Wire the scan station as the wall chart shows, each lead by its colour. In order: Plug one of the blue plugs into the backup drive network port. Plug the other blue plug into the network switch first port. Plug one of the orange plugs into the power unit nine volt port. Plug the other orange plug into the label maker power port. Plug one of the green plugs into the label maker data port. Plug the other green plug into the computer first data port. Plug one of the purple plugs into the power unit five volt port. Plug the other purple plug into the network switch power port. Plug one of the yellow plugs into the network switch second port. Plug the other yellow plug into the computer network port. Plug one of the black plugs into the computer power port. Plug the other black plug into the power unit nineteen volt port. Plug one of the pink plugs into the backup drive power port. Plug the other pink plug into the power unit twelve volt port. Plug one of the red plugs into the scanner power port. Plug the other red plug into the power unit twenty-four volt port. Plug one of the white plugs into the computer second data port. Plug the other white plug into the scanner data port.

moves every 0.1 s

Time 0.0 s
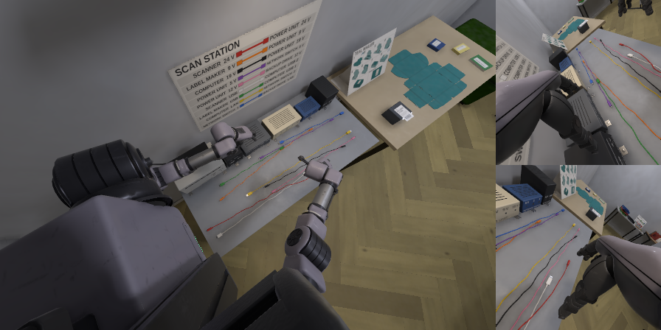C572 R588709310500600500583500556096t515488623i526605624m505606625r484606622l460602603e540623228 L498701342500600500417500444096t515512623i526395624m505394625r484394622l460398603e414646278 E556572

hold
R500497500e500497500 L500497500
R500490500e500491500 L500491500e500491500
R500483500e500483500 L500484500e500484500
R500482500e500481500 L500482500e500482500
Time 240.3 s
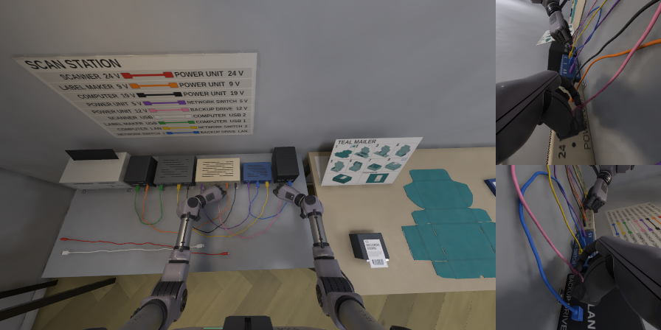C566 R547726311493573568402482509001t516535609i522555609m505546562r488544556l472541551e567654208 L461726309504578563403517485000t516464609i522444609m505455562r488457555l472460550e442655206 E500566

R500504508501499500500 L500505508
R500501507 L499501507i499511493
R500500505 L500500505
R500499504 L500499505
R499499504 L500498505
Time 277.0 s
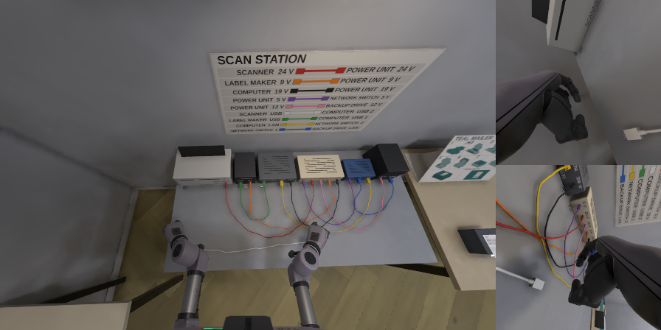C566 R587714250564576494516494598014t516526609i523567610m505544574r489540566l473538559e551641155 L413713251444580480526495404013t515474609i523434610m505457574r489460566l473462559e454643160 E500566

R500518480506496497500 L508511454513500512500
R500513494502498499500 L509516470510503507500
L505518485505503503500
L501512494502501501500
L500505498
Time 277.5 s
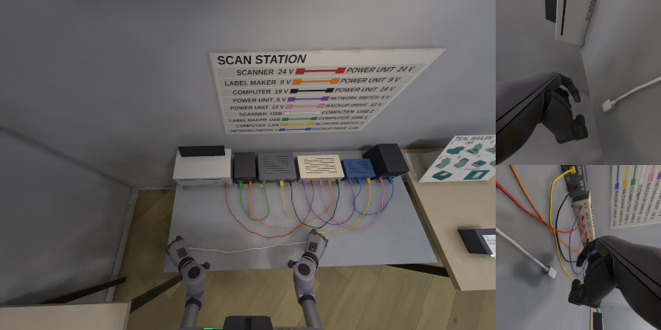C566 R587720243568573503511485598014t516526609i523567610m505544574r489540566l473538559e555639153 L415720235432573493526515405013t515474609i523434610m505457574r489460566l473462559e452638151 E500566

L500501499
hold
hold
R498508500500498500500 L504507500500503500500
R496516500501497500500 L508514501500507500500
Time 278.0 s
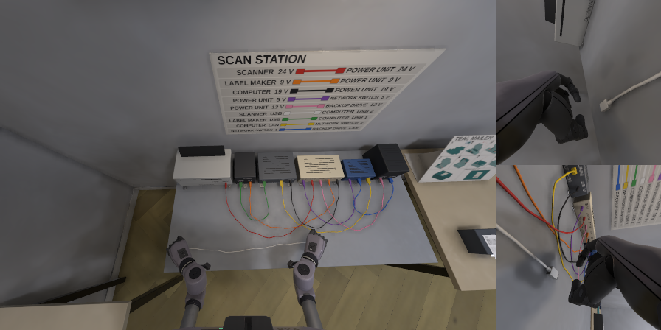C566 R586722243568573504509486599014t516526609i523567610m505544574r489540566l473538559e555640153 L416722235432573494524515404013t515474609i523434610m505457574r489460566l473462559e451638151 E500566

R495522500501496500500 L510520501499509500500
R495523500500496500500 L509523501499509499500
R496521501 L507522501500507499500
R497518500500498500500 L505520501
R499514500 L503515500500502500500
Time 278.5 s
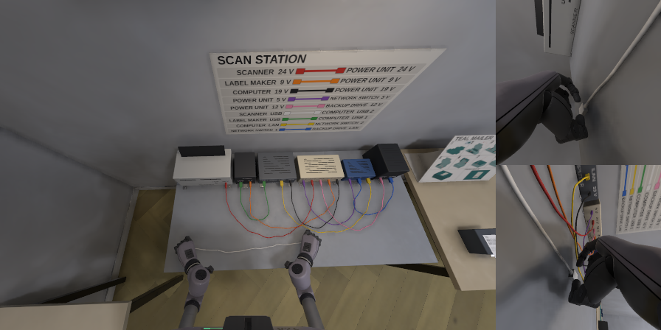C566 R584732243568573508505485599014t516526609i523567610m505544574r489540566l473538559e558643158 L419731236432573502513514402013t515474609i523434610m505457574r489460566l473462559e449641155 E500566

R500509500 L502510500
R500504501 L500505499
hold
Li500499500
Rt501502500i500498500 Lt501497500i500502500
Rt501505500i500495500 Lt501494500i500505500
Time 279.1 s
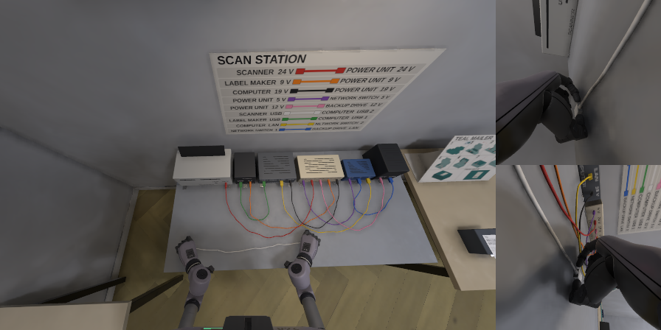C566 R584734243568573508504485599012t515527608i523566610m505544574r489540566l473538559e558644160 L420734236432573502512515402011t515472608i523435609m505457574r489460566l473462559e448642156 E500566

Ri500495500 Lt501495500
Rt500503500i499495500 Li499505500
Ri500495500 L500501499t500499500i500505500
R501501499t500502500i500495500 Lt500503500i500500501
Rt501502498i500496498 Lt501493496i500507496m500500499r500500499l500500499
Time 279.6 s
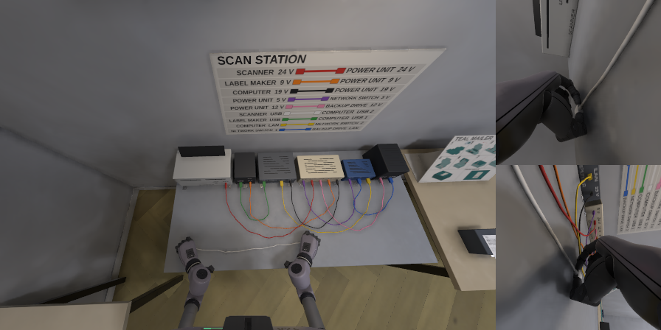C566 R584734244568573508504485599005t515531609i522559610m505544574r489540566l473538559e558644160 L420734236432573502512515402006t516470608i522440609m505457574r489460566l473462559e448642156 E500566

Rt502512494i499488493m500500497r500500497l500500498 Lt503483491i499515490m500500497r500500497l500500497
Rt503521488i498481486 Lt503476487i498521485
Rt503523487i498479485m500500497r500500497l500500497 Lt503480490i499518488m500500497r500500497l500500498
Rt504525487i498477484m500500497r500500497 Lt503478488i498520486m500500497r500500497l500500498
Rm500500497r500500497l500500498 Lm500500497l500500498
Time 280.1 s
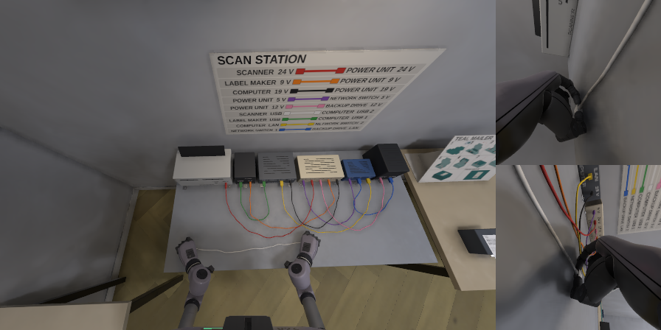C566 R584734243568573508504485599003t515532608i522559609m505544570r489540562l473538556e558644160 L420734236432573502512515402004t516467607i522441609m505456569r489460561l473462555e448642156 E500566

Rt504524486m500500497r500500497l500500498 Lt503476487i498523485m500500497r500500497l500500498
Rm500500497r500501497l500500498 Lm500500497l500499498
Lm500500497r500499497l500499498
R500499500i498477483m500500497r500501498l500501498
R501492500 Lt504476486m500499498l500499498
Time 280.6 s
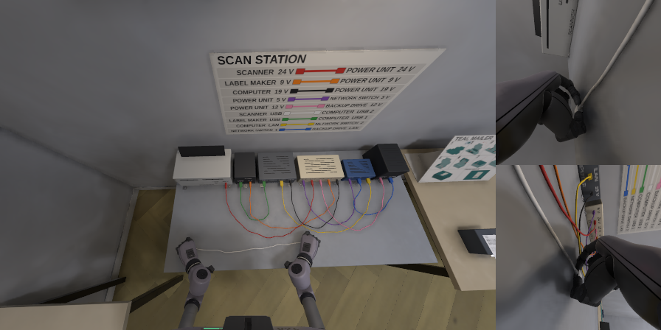C566 R584734243568573508504485599003t515533608i522559610m505544565r488541558l473538553e558644159 L420734236432573502512515402004t515467608i522441609m505456565r488459557l473461553e448642156 E500566

R501482504499502500500t504522487i498478484m500500497r500501498l500501498 Li498523483m500499498r500499499
R503472514495506499500t503518490i499482488r500501498l500501498
R505469526490508499500t503516492i499484490m500501498
R504475539484507502500t503518490i499481488r500501499l500501499 Lr500499499
R501484546481504506500t503522488i498478485
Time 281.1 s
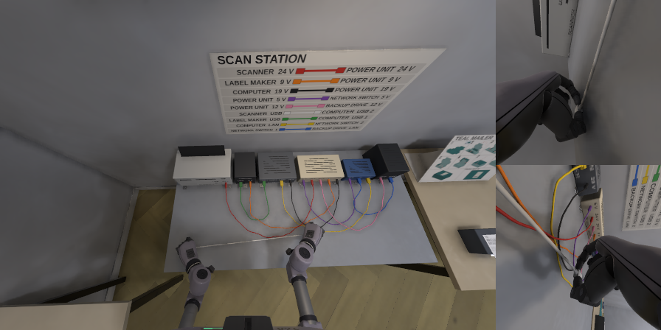C566 R586722254566574490514502599004t515533608i522559610m505545562r488543555l472540551e550645163 L420734236432573502512515402004t515467608i522441609m505455563r488458556l472460551e448642156 E500566

R493492541481494510500t504524486i498477483 L496495501
R486495530484484513500 L491486502499500500500
R479497519488477514500 L484476509496497500500
R475498514491474513500 L480470520492493500500
R473498511495473512500 L484472538488492497500
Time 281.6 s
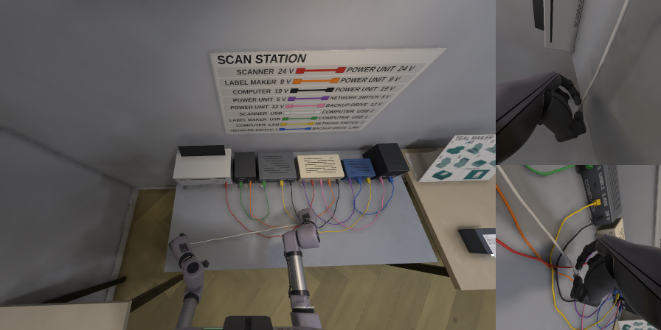C566 R576720267553584491479524595004t515533608i522559610m505545562r488543555l472540551e544649174 L414724241433574493518507402004t515467608i522441610m505455563r488458556l472460551e449641155 E500566

R472497508498474510500 L492481548483495493500
R469497504501473510500 L501489548482503489500
R467497505503472509500 L511494539484514486500
R468497510506471508500 L519496526489522485500
R469497518508471506500 L525497518492525486500
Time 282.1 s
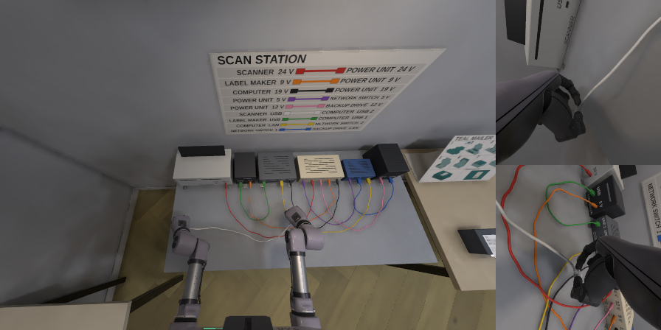C566 R559718272538591518433513573004t515533608i522559610m505545562r488543555l472540551e542648173 L418720259447583483498479402004t514467608i522441610m505455563r488458556l472460551e454648169 E500566

R471497530511472504500 L528497514496527488500
R472497538513473503500 L530497511499529489500
R473497542515473504500 L531497507502529490500
R474497545516474504500 L532496507504529491500
R477498547516477505500 L532496513507529493500
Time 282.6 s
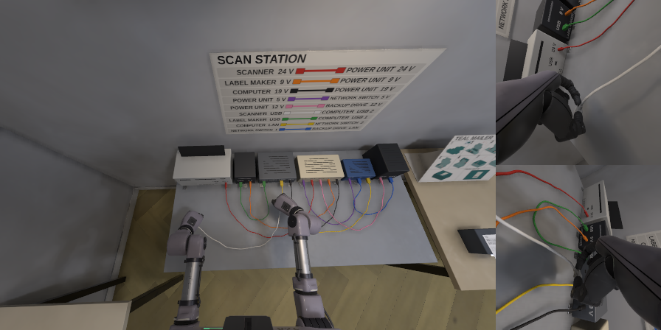C566 R545716291519584550408497540004t515533608i522559610m505545562r488543555l472540551e547652184 L433719265458591505452482414004t514467608i522441610m505455563r488458556l472460551e456647168 E500566

R479498544514480505500 L529497522509529495500
R484499536512484505500 L527497532511528497500
R489499528509488504500 L525497539513528498500
R494500517505493503500 L523497545515527498500
R498500507 L520497548516526498500
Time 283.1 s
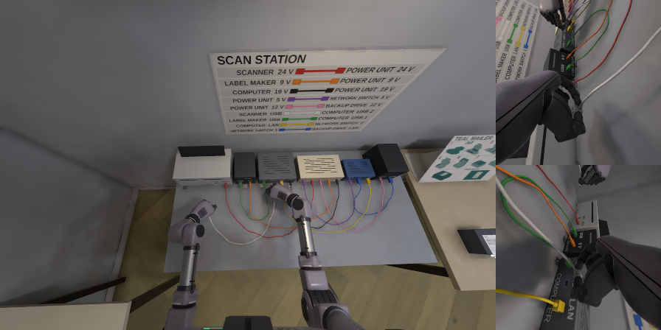C566 R537715309499573568402485514004t515533608i522559610m505545562r488543555l472540551e554655199 L449717286476586544414502450004t514467608i522441610m505455563r488458556l472460551e452651176 E500566

Rt504520489i499480486 L518497548516523497500
Rt503515492i499484489m500501499r500501499l500501499 L516498546515520496500
Rt502511495i499488493 L512498539513516497500t506476486r500499500
L508499529510512497500
R500501500m500500501r500500501l500500501 L504500516506507498500
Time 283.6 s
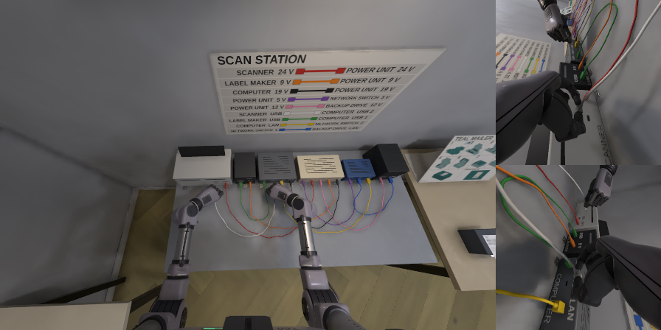C566 R537715309498573568402485514004t515533608i522559610m505546561r488544555l472541550e555655200 L457715305495575566404514477004t515467608i522441610m505455563r488457556l472460551e444654194 E500566

L501501507
Lt505478488i498521484m500499499l500499499
Lt505482491i499518488m500499498r500500499
Lt504487494i499513491l500499499
Lt504489496i499512493
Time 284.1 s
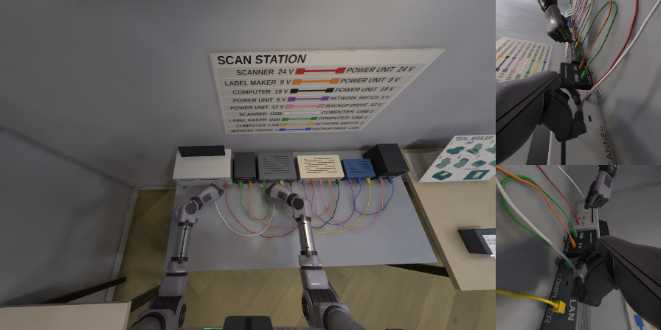C566 R537715309498574568402485514004t515533608i522559610m505546562r488544556l472541551e555655200 L457715307497573568403515480004t515468608i522441609m505454561r488457555l472459550e442654196 E500566

hold
Lt503489495m500500501
hold
hold
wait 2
L501500500
